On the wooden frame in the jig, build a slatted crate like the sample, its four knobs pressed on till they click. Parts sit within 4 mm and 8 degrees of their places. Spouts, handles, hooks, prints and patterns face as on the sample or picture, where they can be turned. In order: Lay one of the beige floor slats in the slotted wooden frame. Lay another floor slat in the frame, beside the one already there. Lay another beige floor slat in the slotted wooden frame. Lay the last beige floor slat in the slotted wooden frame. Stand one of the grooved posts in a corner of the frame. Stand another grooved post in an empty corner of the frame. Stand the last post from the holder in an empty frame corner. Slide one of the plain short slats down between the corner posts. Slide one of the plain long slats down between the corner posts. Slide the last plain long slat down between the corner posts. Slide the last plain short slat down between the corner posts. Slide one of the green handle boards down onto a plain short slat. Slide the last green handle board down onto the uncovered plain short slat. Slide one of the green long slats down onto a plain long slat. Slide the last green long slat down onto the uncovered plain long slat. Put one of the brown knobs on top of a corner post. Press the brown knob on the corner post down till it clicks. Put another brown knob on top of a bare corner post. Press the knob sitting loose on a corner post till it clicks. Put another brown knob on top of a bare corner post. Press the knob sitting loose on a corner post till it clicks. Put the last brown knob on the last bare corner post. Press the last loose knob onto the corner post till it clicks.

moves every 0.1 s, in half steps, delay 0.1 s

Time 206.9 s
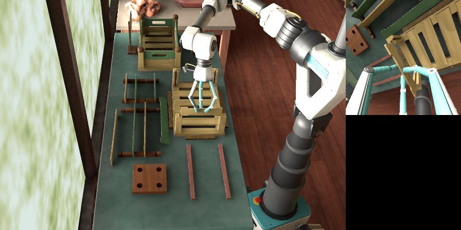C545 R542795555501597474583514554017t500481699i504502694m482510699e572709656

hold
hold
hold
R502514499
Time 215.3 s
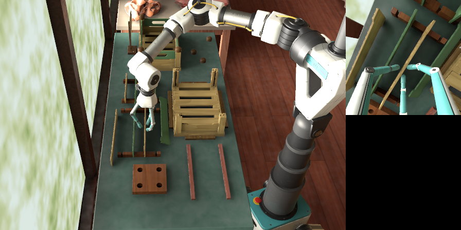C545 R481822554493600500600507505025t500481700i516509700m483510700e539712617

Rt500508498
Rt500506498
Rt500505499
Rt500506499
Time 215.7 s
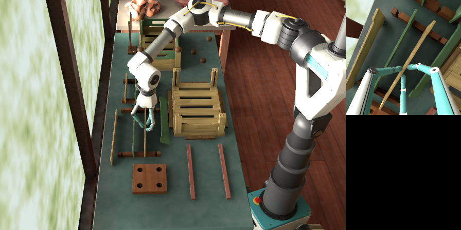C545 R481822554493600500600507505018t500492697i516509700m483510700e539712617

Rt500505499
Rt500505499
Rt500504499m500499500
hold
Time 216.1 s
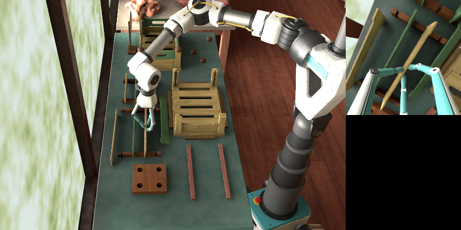C545 R481822554493600500600507505017t500495697i516511700m483511700e539712617

Rm500498500
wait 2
R502486499
R504474499
R504458499
R506444502
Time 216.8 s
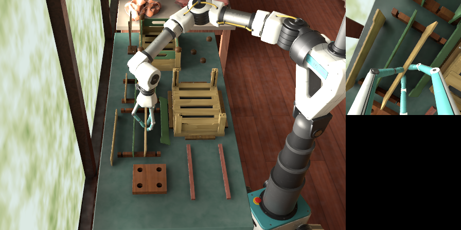C545 R482820554493600500600507505017t500496697i516511700m483511700e539711618

R511420503
R524398509501500498500
R546382520e533450551
R570382531501500496500
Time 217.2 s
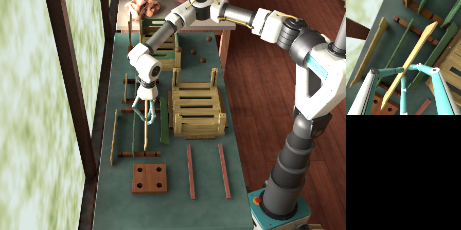C545 R483809555493600500600507505017t500496697i516511700m483511700e541707621

R593396544500500494500
R612412552500502492500
R624434560501502490500
R631452564501500490500e578504590
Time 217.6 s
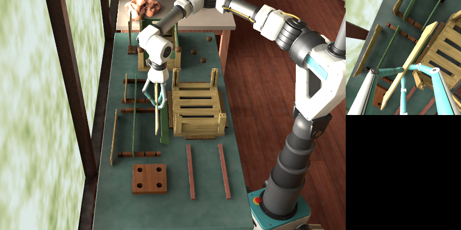C545 R499790563496600499600504505017t500496697i516511700m483511700e553700637

R635468565501500490500e584518590
R637478566501500490500e591526588
R639486566503500490500
R639492566503500490500
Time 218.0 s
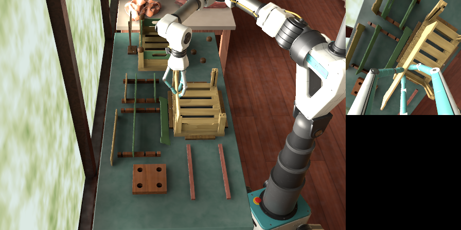C545 R518785573500600499600500505017t500496697i516511700m483511700e563702649

R639496565501500490500
R637502564501500490500
R632508562501500490500
R623514557503500490500
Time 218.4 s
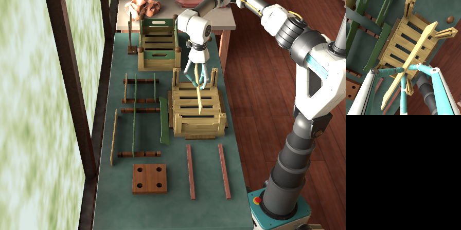C545 R541784584504600500600496505017t500496697i516511700m483511700e581711661

R605520548502500492500
R585526538502500494500
R555530525e570534517
R533528514e549526510
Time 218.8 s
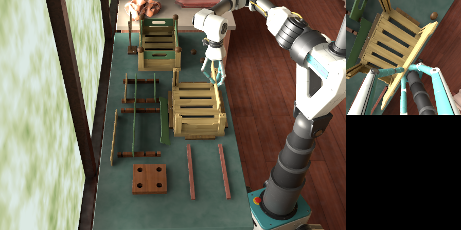C545 R560788593508600500600492505017t500496697i516511700m483511700e599719668

R513520504501500498500
R506510500
hold
R502498499
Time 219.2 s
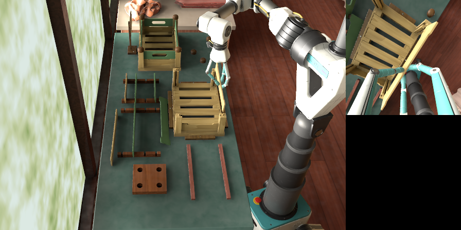C545 R564792595510600501599490505017t500496697i516511700m483511700e604722669

hold
hold
R501500498501500496500
R499502498500500494500
R499502498500500492500
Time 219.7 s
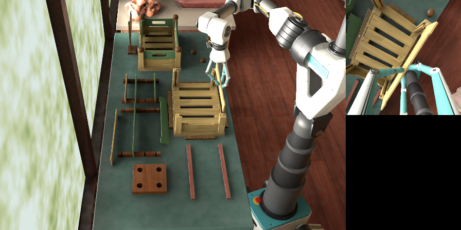C545 R564792595511599501599489505017t500496697i516511700m483511700e604722669

R499502496
R501502496
R501504496
R502506499
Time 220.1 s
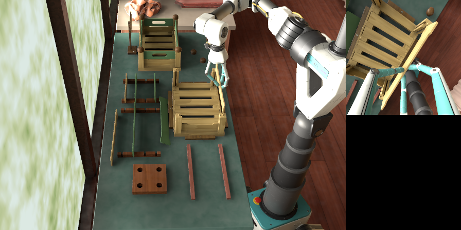C545 R564793595514599501599486505017t500496697i516511700m483511700e601721669

R502508499
R502510499
R502510499
hold
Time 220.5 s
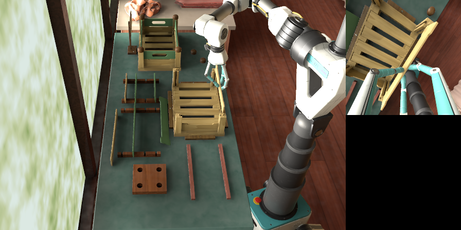C545 R564795595514599501599486504017t500496697i516511700m483511700e601721669

R502502499
hold
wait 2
R502516499
R502534499
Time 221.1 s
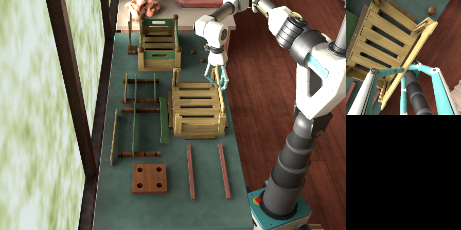C545 R564795595514599501599486505017t500496697i516511700m483511700e601721669

R502560499
R502576499
R502588499
R503586497e476480495
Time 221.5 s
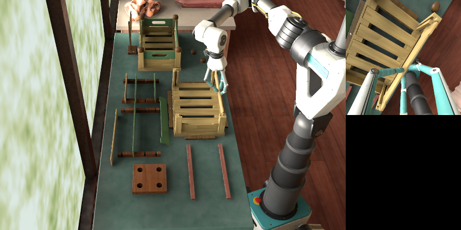C545 R564806595514599501599486505017t500496697i516511700m483511700e599719668

R503570497
R502550499
R502526499
R502510499
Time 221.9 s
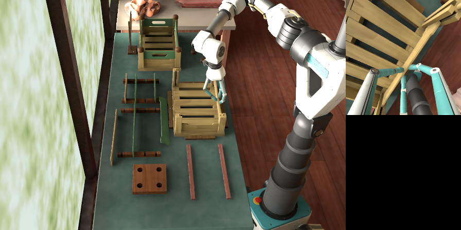C545 R564818595514599501599486505017t500496697i517511700m483511700e595717667

hold
hold
hold
hold
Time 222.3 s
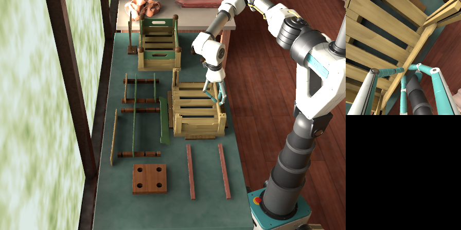C545 R564818595514599501599486505017t500496697i517511700m483511700e595717667

hold
R501498496
hold
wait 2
R505496497t500502499
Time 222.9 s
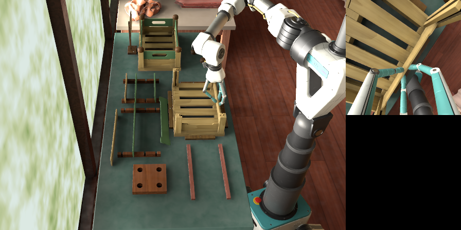C545 R564818595514599501599486505017t500496697i517511700m483511700e594717667

Rt500501500i500499500m500499500
Rt500499500i501500500m499500500
R504498499t500499500i501501500m498501500
Rt500498500i502501500
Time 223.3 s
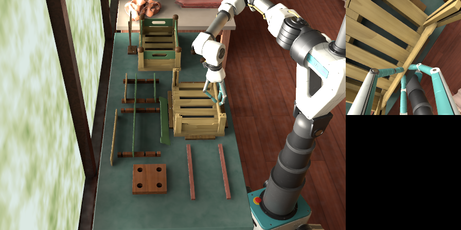C545 R564818595514599501599486504018t500495698i517511700m483511700e594717667

Rt500498500i503502500m497502500
Rt500492500i505503500m495503500
Rt500487501i504501500m496502500
Rt500488501i501499499m499500499
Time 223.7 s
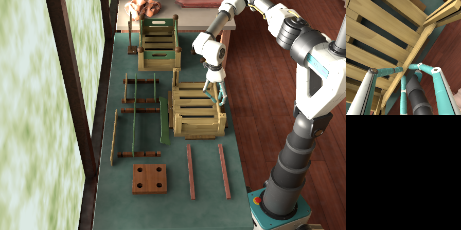C545 R564818595514599501599486505029t500489698i521514700m478514700e595717667

R502496499t500495501i498498499m502498499
R502488499t500499501i495497500m505496500
R502478499m504497500
R503460497i497498500m504498500
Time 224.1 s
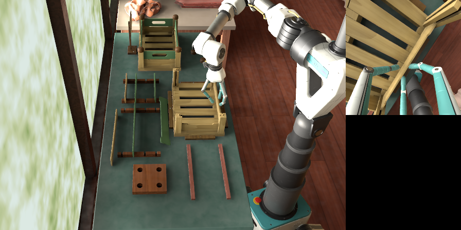C545 R564818595514599501599486504030t500480699i519511700m480511700e595717667

R499444496500502500500t500505499i495497498m505497498
R473432486499508502500t500501500i499499500m501499500
R438428471499518502500
R399436453501526504500
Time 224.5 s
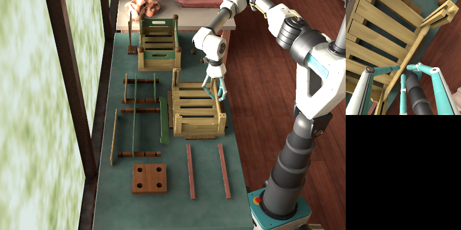C545 R563810594514599500599486503022t500483699i515509699m485509698e597717668

R372452441501534504500t500499500
R357466432501538504500t500499500
R354478429500540506500
R352484429500540506500
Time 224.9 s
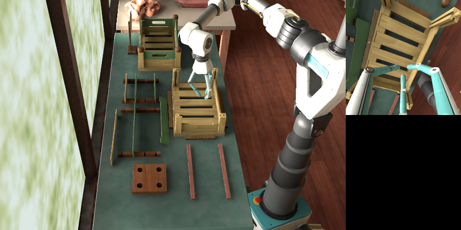C545 R544802586512599498598488486025t500481699i517510700m483509699e581713661

R352490431500540508500
R354492431500540506500
R354496431502538507500
R354498429502538507500
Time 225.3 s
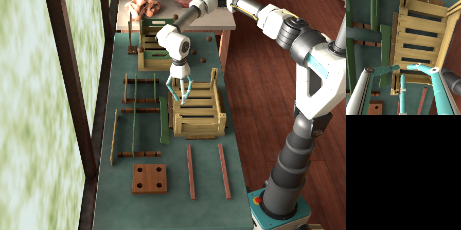C545 R518800574508600497593491463026t500481699i517510700m483509699e562709648

R354502429502540509500
R352502429502540509500
R354506431504540507500
R352510431504540507500e424484363
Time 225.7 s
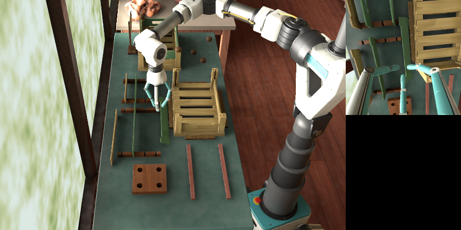C545 R493800563505600496582494443026t500481699i517510700m483509699e547709631

R354518429504540507500e432492350
R355522434503538509500
R363530436504536507500
R384544447504532507500
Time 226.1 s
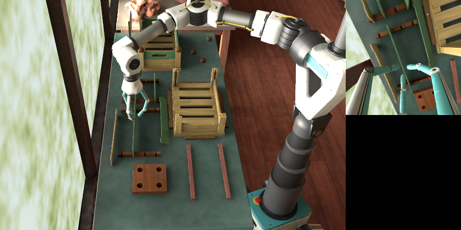C545 R464804550501600498565498424026t500481699i517509700m483509699e533710599

R409554456503526505500
R442554472503516505500
R469546485501510504500
R489530495
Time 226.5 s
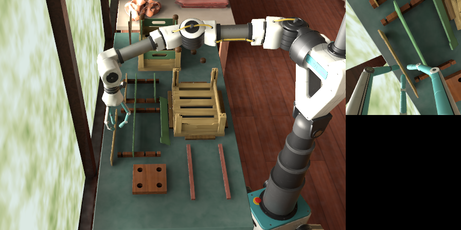C545 R450812543500600500555500416026t500481699i517509700m483509699e530720580

hold
hold
hold
R506498500
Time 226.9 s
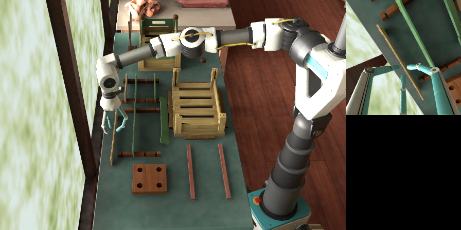C545 R447816542498600500553500415026t500481699i517509700m483509699e531723576

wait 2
R508496502
hold
R508496502
hold
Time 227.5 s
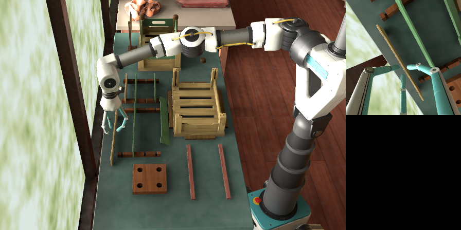C545 R448816542498600500553501415026t500481699i517509700m483509699e531723576

hold
R507498498
R506506500
R504518499
R504528499
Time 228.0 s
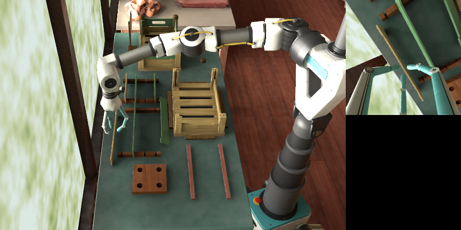C545 R448817543498600500553501415026t500481699i517509700m483509699e531724576

R505534497
R506528500
R506520500
hold
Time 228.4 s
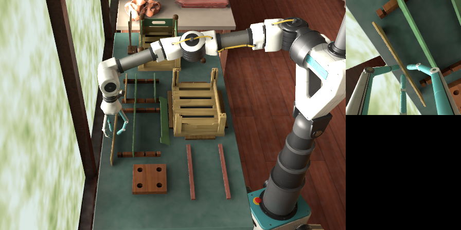C545 R448822542498600500553501415026t500481699i517509700m483509699e531728573

hold
hold
R506496500
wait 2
Ri493496498
hold
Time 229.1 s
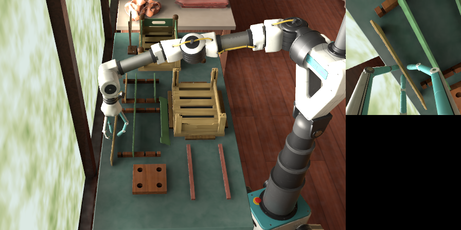C545 R448823542498600500553501415026t500481699i516509700m483509699e531729573

Ri493496498
Ri494496498
Ri494496497
Ri494496497
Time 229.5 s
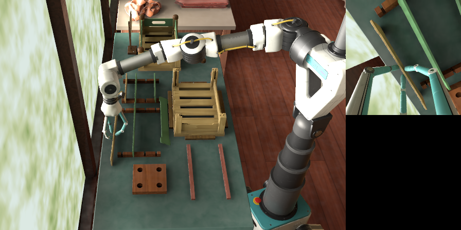C545 R448824542498600500553501415019t500481699i508505697m483509699e531729573

Ri494497497
Ri493497497
Rm501501500
Ri495498498
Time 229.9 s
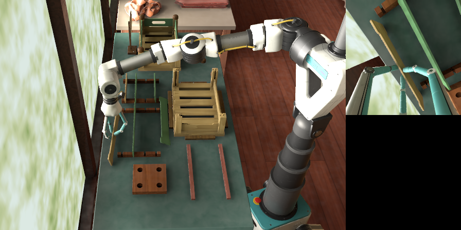C545 R448824542498600500553501415017t500480699i504502695m482509700e531729573

hold
Rt500501500i496498498
hold
hold
hold
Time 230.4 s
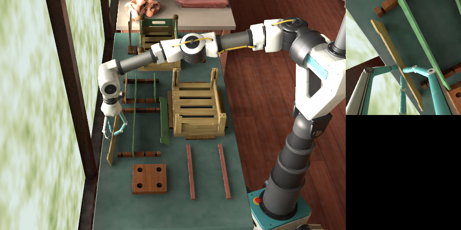C545 R448823542498600500553501415017t500481700i504502695m482509700e531729573

hold
hold
R506494500
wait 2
R508484500
R508472500
R513454504
R524444511
